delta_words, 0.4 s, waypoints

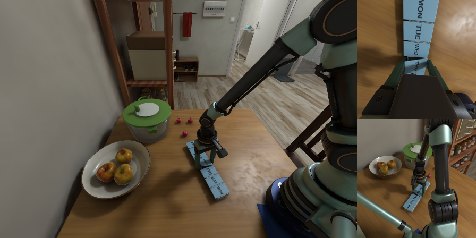R 111 493 316, 7 100 -4, 94 -5 35, 56. Camera 518, 0 63 78, 100 0 0

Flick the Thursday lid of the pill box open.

R right 1 tipleft 1 open 24
